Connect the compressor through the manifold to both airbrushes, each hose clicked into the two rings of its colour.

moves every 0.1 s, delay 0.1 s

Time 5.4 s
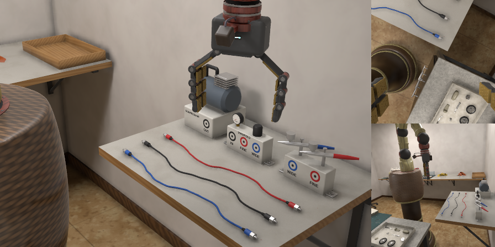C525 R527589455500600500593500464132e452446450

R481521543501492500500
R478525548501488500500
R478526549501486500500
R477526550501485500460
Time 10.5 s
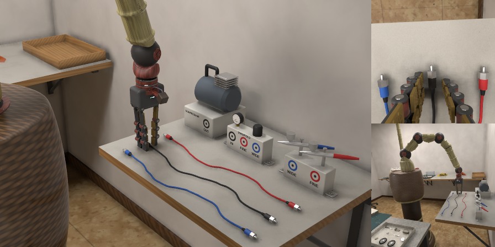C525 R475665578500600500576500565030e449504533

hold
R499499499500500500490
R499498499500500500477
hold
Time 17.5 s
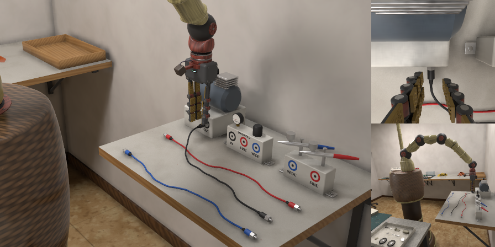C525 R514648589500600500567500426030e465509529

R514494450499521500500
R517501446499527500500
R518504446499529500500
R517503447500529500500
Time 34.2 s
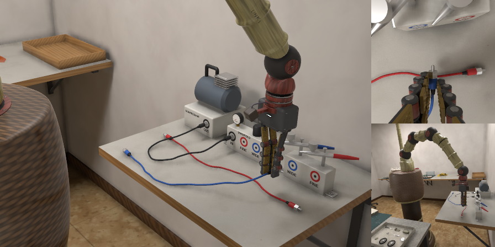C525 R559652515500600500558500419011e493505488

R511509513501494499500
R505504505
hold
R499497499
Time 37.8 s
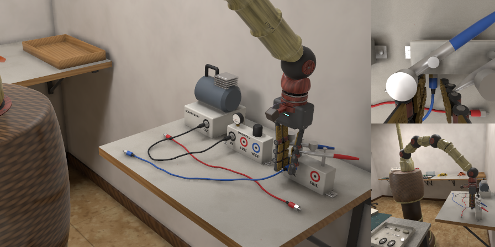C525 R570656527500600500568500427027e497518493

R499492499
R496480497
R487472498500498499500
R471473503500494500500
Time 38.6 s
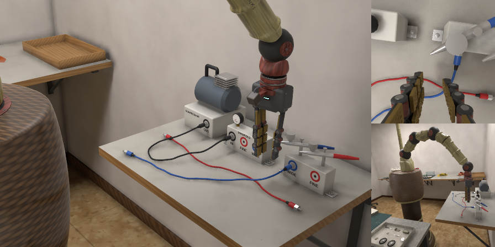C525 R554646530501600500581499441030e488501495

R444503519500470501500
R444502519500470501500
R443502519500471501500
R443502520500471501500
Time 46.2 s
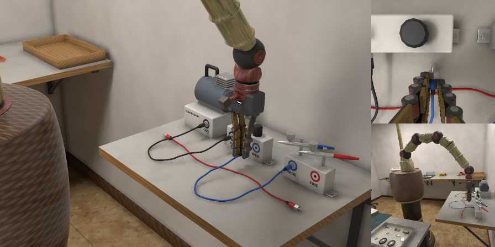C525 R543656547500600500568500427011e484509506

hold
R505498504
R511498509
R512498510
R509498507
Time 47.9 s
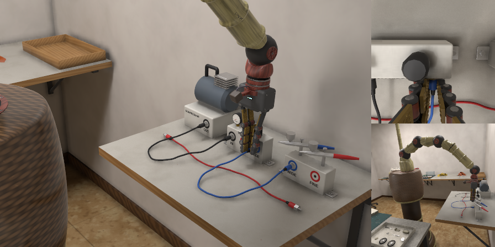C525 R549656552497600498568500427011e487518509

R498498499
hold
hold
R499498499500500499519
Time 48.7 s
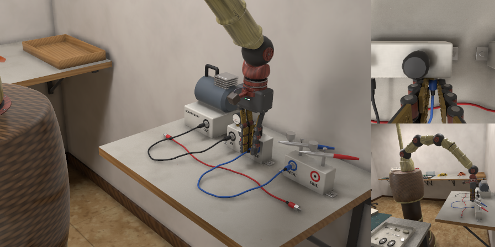C525 R549656552500600499568500427013e486515508

R498497499
hold
hold
R497492499
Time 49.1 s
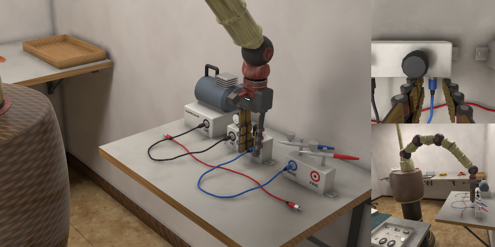C525 R549656552500600500568500427030e486514508

R496482497
R490474500501497500500
R480474506501491500500
R471482513500484500500
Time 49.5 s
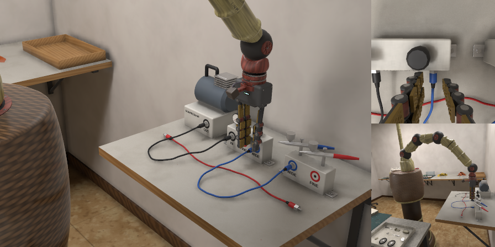C525 R548650552500600500569500428030e484508507

R467493519499478500500
R467501522499474501500
R468504523500472501500
R468503522500472500500
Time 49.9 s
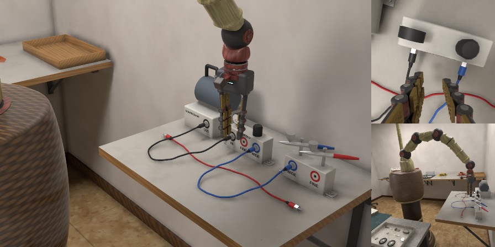C525 R535647559500600500587499451030e477502512

R467502521500472500500
R467501521501472500500
R467503522501472501500
R468503522500472501500
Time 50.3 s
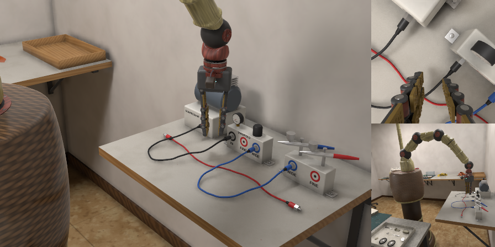C525 R522649568501600500600499491030e471501518

R468503522500473500500
R468503522500473500500
R467503521500472500500
R468503521501473500500
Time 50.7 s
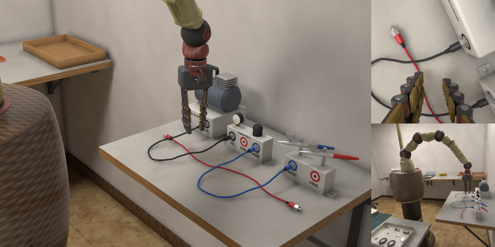C525 R508651578500600499595500531030e463502525

R469503521501476501500
R472502519500482501500
R478501515500489500500
R486500509501495500500
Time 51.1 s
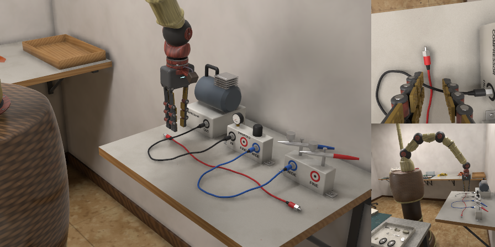C525 R495653587500600499579500561030e456503530

R494498503
hold
R500498499
hold
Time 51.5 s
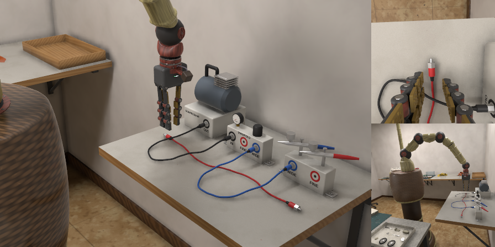C525 R492653589500600500576500565030e454503532

hold
hold
hold
hold
R497507502500499500500
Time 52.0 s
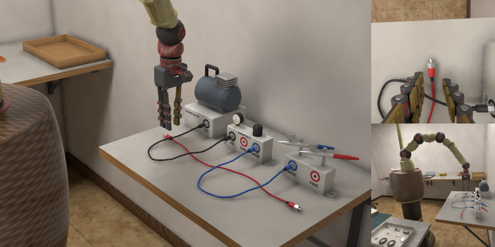C525 R492653589500600500576500565030e454504532

R494516504
R492522504500499500500
R495520503
R499515499
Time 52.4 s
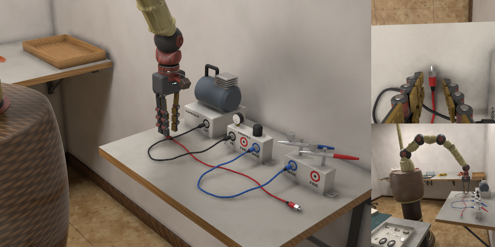C525 R490660591500600500575500566030e454509534

R503510495
R504506494
R503504495
hold
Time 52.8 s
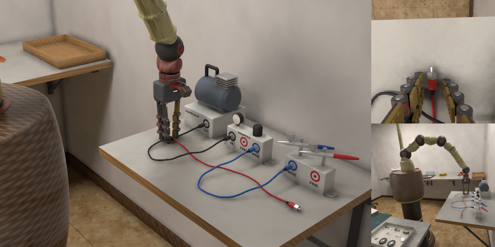C525 R491665590500600500575500566030e455513535

hold
hold
R499501498499500500490
R499500498499500500490
R499500498500500500490
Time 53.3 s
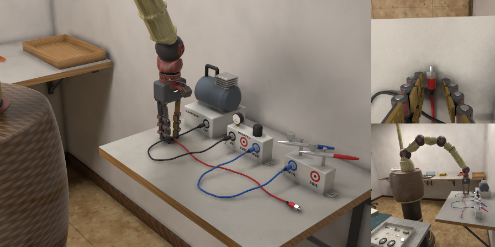C525 R491665590500600500575500566030e455513535

hold
hold
R499500498499500500475
hold
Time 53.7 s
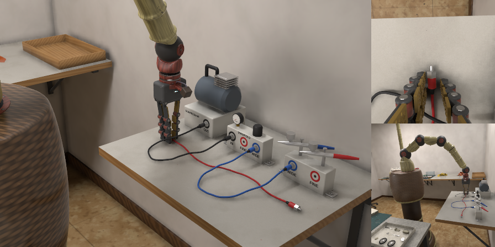C525 R491665590500600500575499566022e455513534

hold
hold
R499498498
R499490498
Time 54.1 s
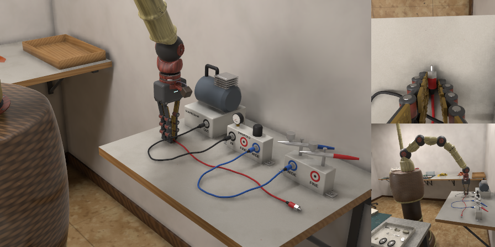C525 R491665590500600500575500566013e455514535

R497482497
R488477492501503500500
R476480482500507500500
R463486474500515500500
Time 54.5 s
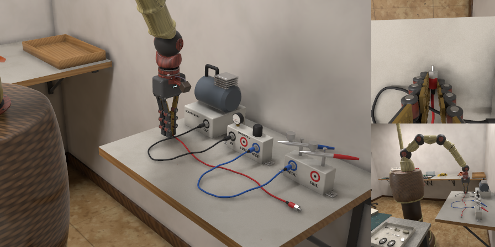C525 R491661589500600500575500566011e454508533

R456493467499522500500
R460496457499527501500
R473495450500528501500
R498494446500529501500
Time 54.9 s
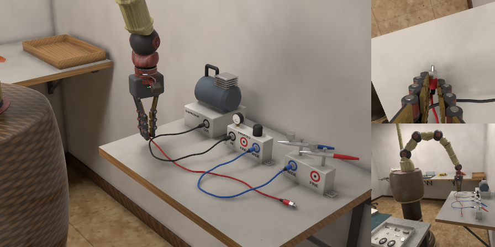C525 R475657577501600500589499545011e447496529

R523493447499529501500
R542493455499529501500
R551493463499529500500
R556494475499529500500
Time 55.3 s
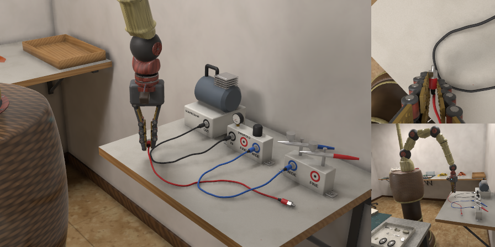C525 R477654556500600501600500505011e454490519

R560493485499528499500
R562493496499528499500
R562493504499528499500
R560494510500527499500
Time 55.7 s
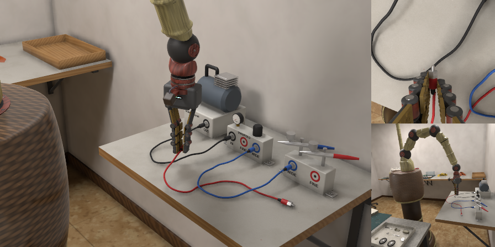C525 R504652547499600500591501459011e467492511

R556496512500525499500
R546502513500518499500
R536508512500510498500
R523510511500505498500
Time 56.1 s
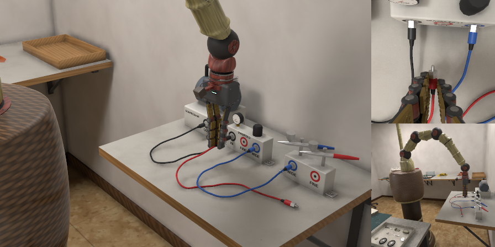C525 R528652552499600500571501430011e477501510

R513508509
R504504504
R500501501
hold
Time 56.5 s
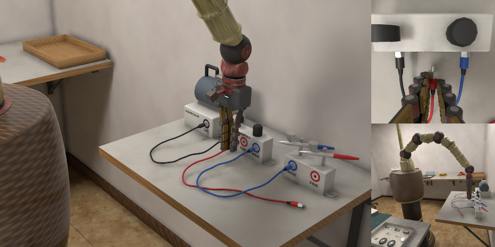C525 R535656556500600499568500427011e480508512

hold
hold
R505498505
R510498510
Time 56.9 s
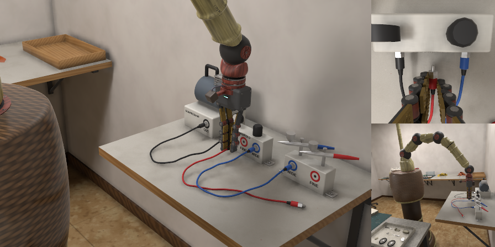C525 R535656556500600500568500427011e480509512

R510498510
R507498507
R507496507
R508494507
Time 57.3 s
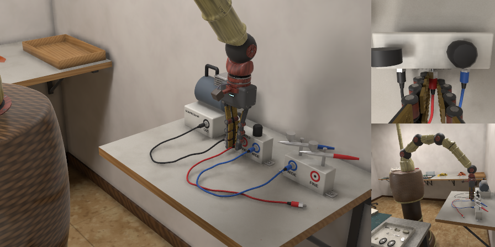C525 R539656560500600499568500427011e481512513

R511493509
R514492512
R518490515
R521488518
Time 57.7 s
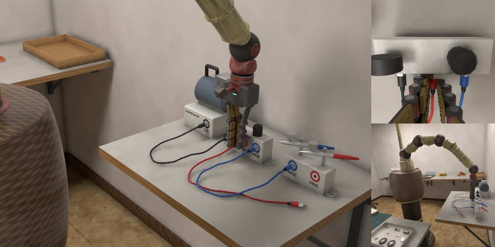C525 R540656560497600497568500427011e482516514

R519488516
R517489514
R512491510
R507493506
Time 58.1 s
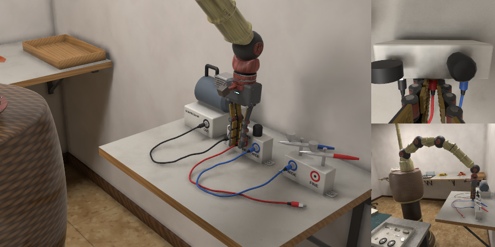C525 R541656561496600496568500427011e483519515

R502496502
R499498499
R498498499
hold
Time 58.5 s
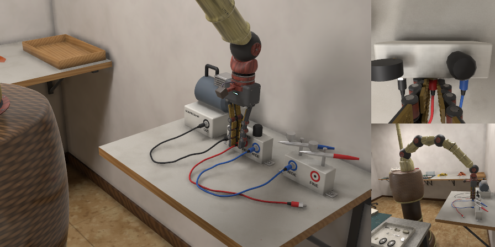C525 R541656561499600499568500427011e482515514

hold
R498498499501500499519
hold
hold
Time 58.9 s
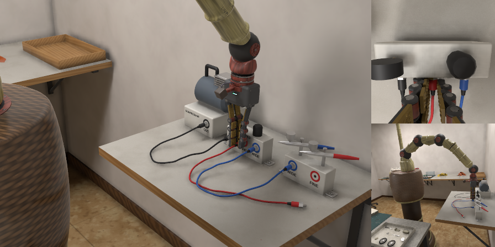C525 R541656561500600499568500427011e482514514

hold
hold
hold
hold
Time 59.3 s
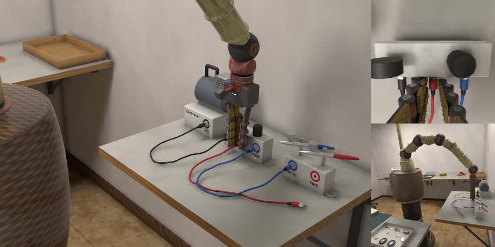C525 R541656561500600500568500427020e481514513

hold
R498492499
R497481497
R498473490500502500500
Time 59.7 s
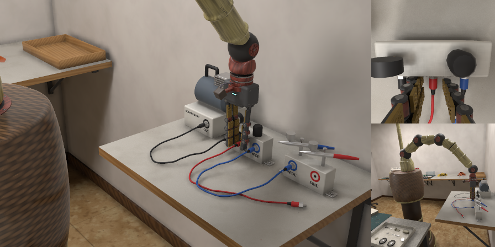C525 R541656561500600500568500427030e481513513

R503473478500506500500
R510483465500512501500
R519495456500520501500
R524504450500526500500
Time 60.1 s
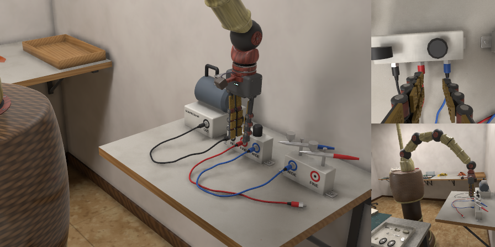C525 R543646553500600500561500421030e482503508

R525506449500528500500
R524504449499528500500
R523504449499527500500
R523504449499527499500
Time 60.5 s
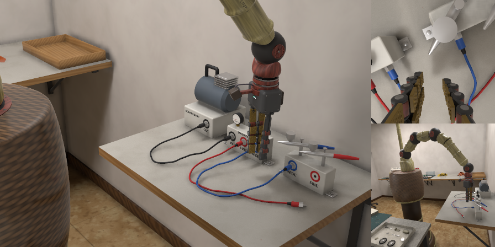C525 R554649532499600501526501404030e489504496

R524505450499527499500
R522504454500524499500
R518504460500520500500
R515502468499514500500
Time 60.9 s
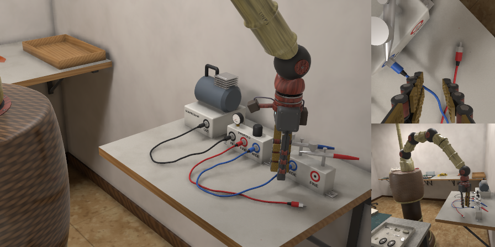C525 R564652511500600500488500401030e495507484

R511501477499507499500
R506500485
hold
R499498498500500500500
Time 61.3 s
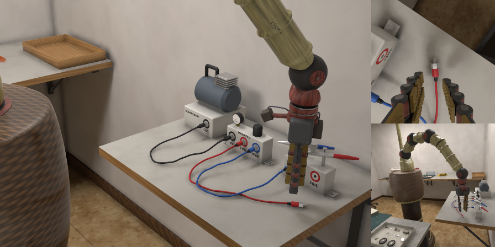C525 R570653501500600500475500403030e498509479

hold
hold
R499508499500499500500
R498519499500497500500
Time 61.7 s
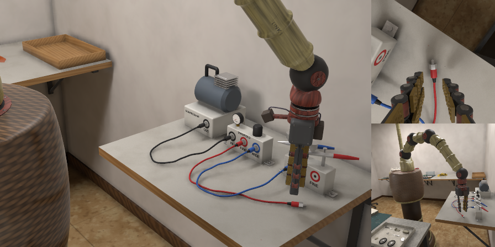C525 R570653500500600500475500403030e499510478

R497525499
R498521499500499499500
R499515499500499499500
R499510499
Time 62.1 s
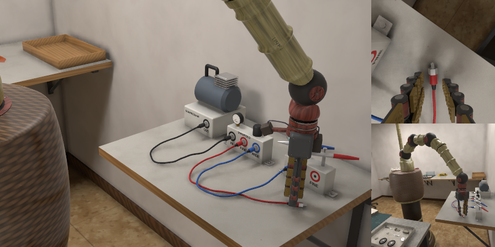C525 R570663500499600500478500403030e500517479

R498504499
hold
hold
R498500500500500500490
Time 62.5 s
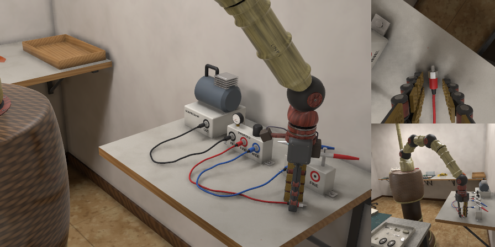C525 R570665500500600500478500402030e501519479

R497500500500500500490
R497500500500500500490
hold
R498499499500500501475
hold
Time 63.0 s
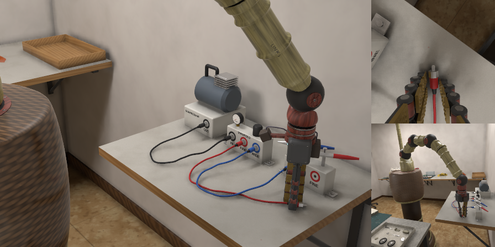C525 R570665500501600500478500402020e500519479

hold
hold
hold
R498497499
